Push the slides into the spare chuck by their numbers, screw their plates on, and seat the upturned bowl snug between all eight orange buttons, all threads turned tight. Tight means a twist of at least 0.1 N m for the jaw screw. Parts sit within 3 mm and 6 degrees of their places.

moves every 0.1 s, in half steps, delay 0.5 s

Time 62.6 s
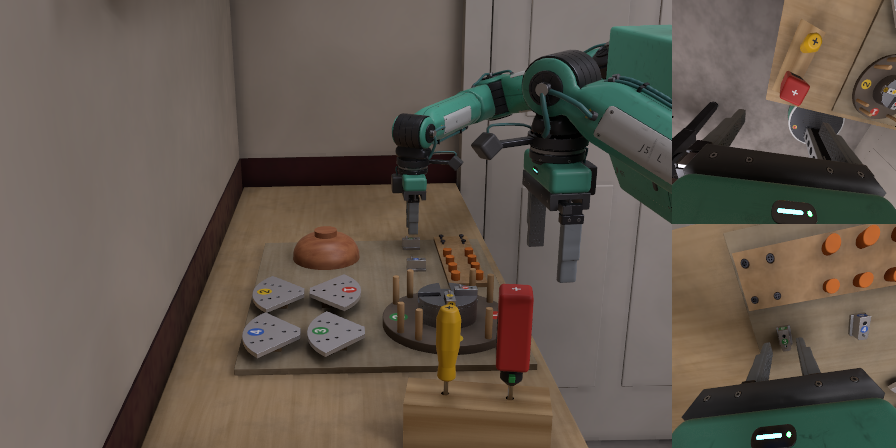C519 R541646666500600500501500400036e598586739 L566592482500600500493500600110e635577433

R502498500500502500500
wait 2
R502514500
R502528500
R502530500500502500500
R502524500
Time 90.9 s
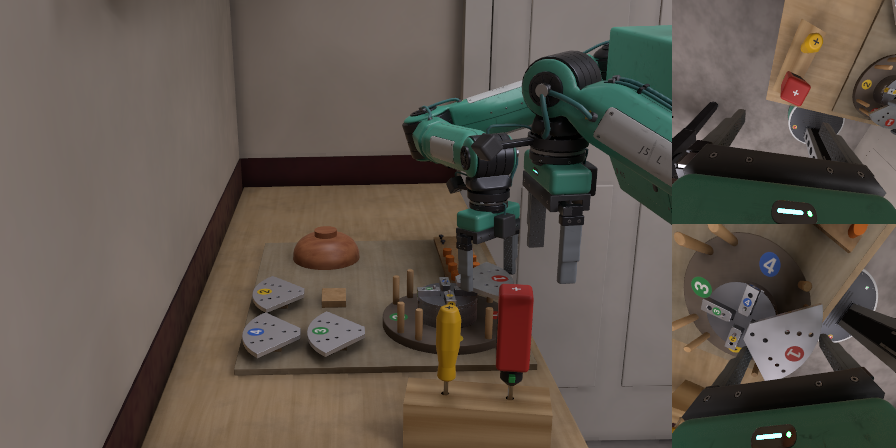C519 R565637571504600496577499564100e550591664 L566593482500600501493499600110e635577433

R502500502500500500510
R502500502500500500505
R502500502
hold
hold
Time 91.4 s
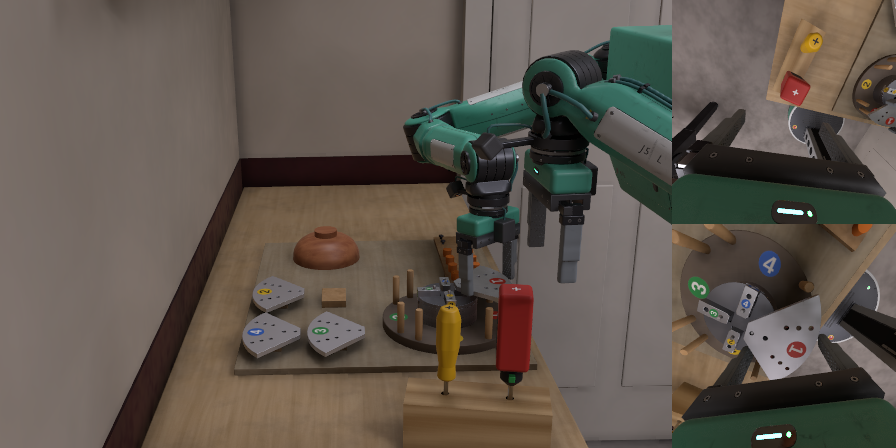C519 R565639571504600496577500564097e551592664 L566593482500600500493500600110e635577433

hold
R502478504
R498458504
R478458509500504500500
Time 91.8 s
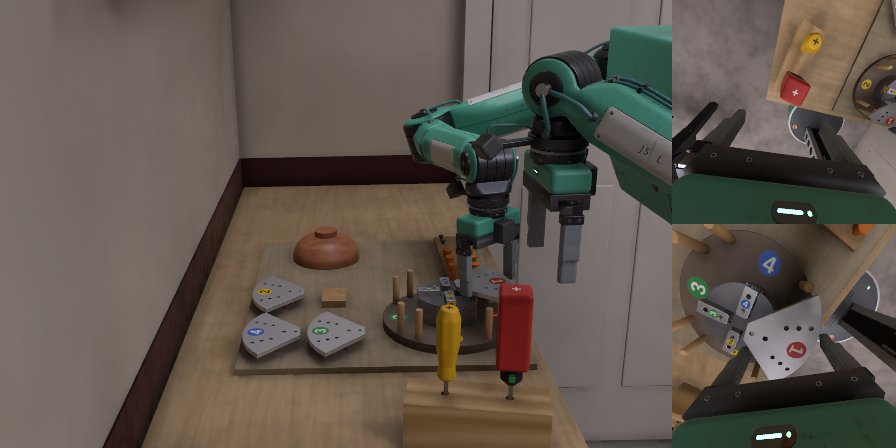C519 R565639571504600496577499564102e551593664 L566593482500600500493500600110e635577433

R457468514500508500500
R425480524500514500500
R399488531502522500500
R386496536502526502500
R382500538502526502500
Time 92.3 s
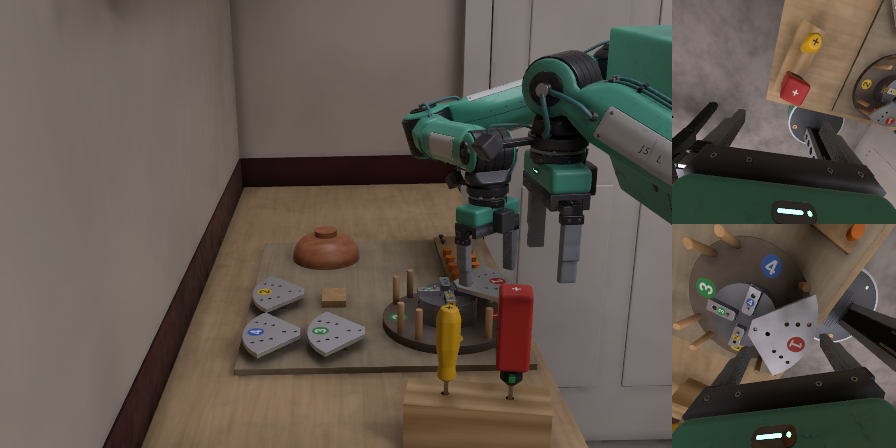C519 R564634571504600496577500563102e550590664 L566593482500600500493500600110e635577433

R380504538502526502500
R382506536500528504500
R382508536500528504500
R380512538502528502500
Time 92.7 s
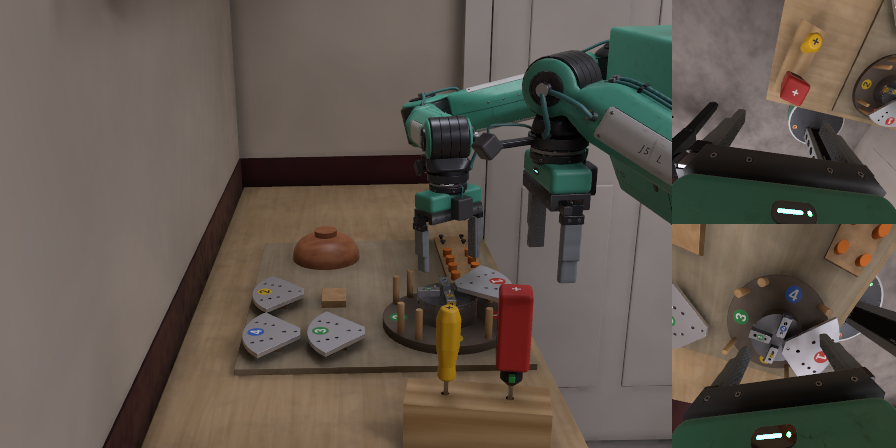C519 R545630576504600497585499552102e550586669 L566593482500600500493500600110e635577433

R382516538502528502500
R384518536502526504500
R386522534502526504500
R393528532502526502500
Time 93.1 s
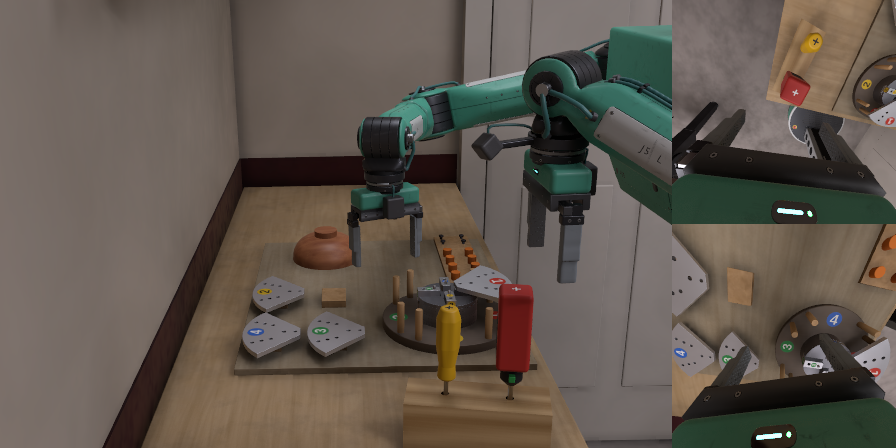C519 R519631584502600497594499534102e549583673 L566593482500600500493500600110e635577433

R413534527502520502500
R435536521502512502500
R463532512500506502500
R486528505
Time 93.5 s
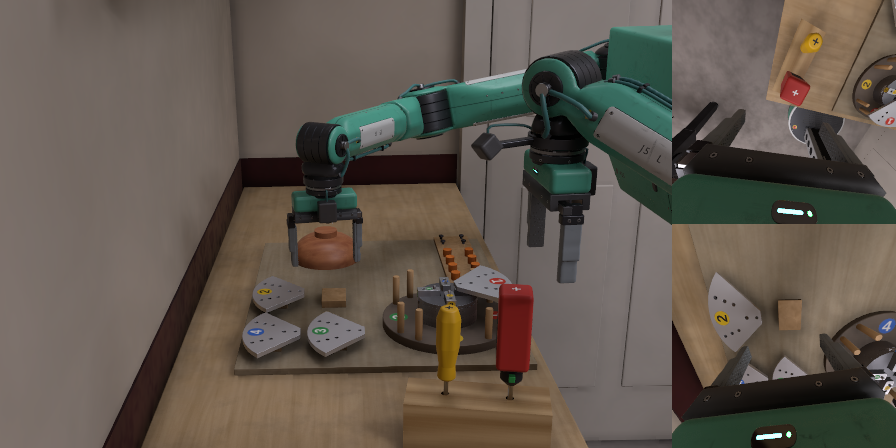C519 R492635592501600499599499513102e548581668 L566593482500600500493500600110e635577433

R498518502
R502508502
R504502500500500502500
R504500500
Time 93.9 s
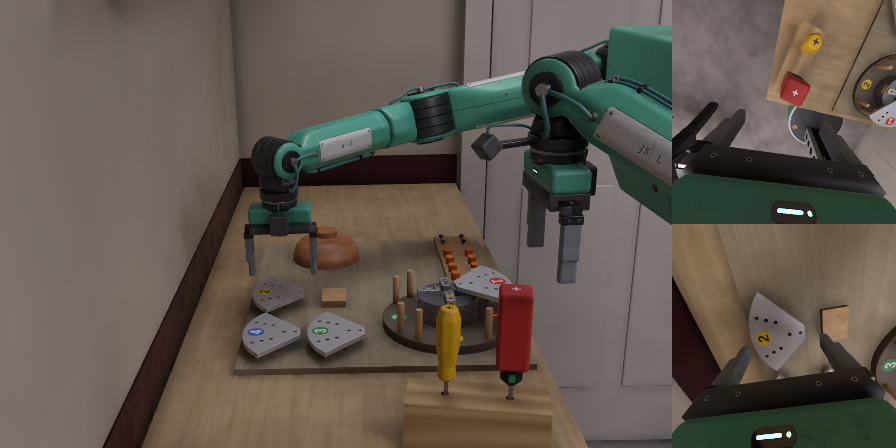C519 R474643597501600500600499500102e547581656 L566593482500600500493500600110e635577433

hold
hold
hold
hold
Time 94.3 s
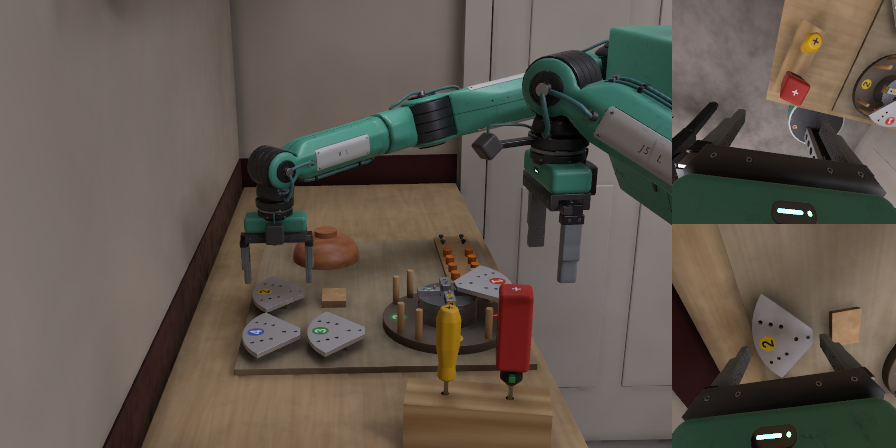C519 R473647598500600500600500500102e548582653 L566592482500600500493500600110e635577433

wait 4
R504498504
hold
hold
R502496502
R502498502
R500510502
R500524502
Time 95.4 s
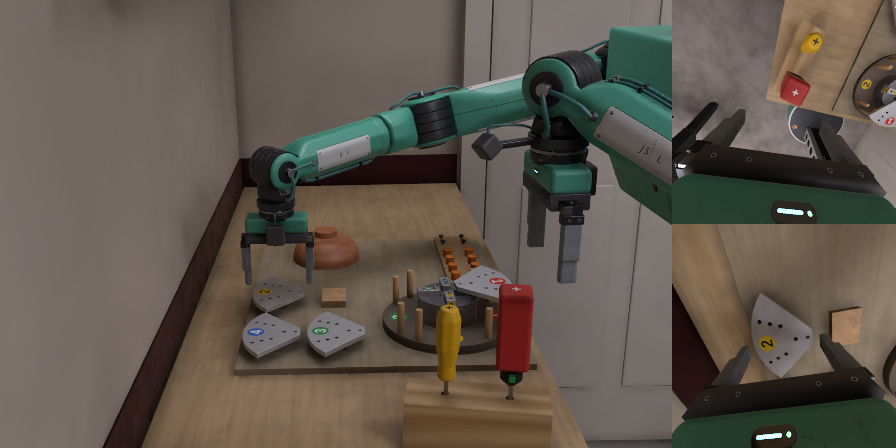C519 R473647597500600500600500500102e548582653 L566593482500600500493500600110e635577433

R502526502
R502520502
R502512502
hold
hold
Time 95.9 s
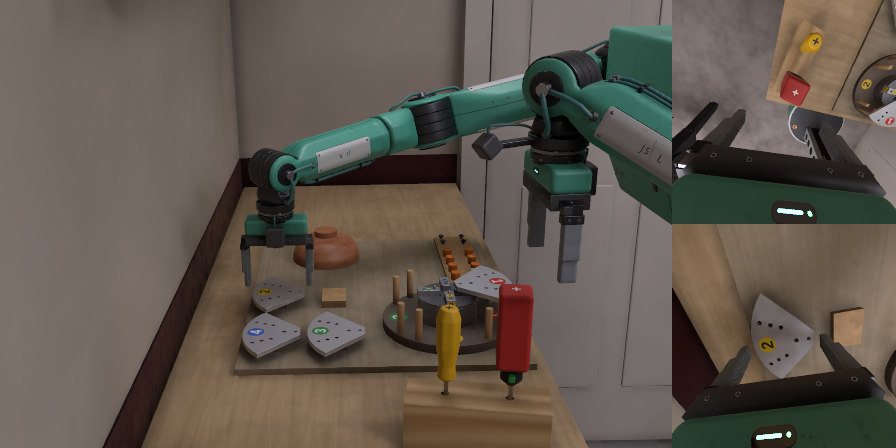C519 R473649598500600500600500499102e548583653 L566593482500600500493500600110e635577433

hold
R502496504500500500483
hold
R504498502
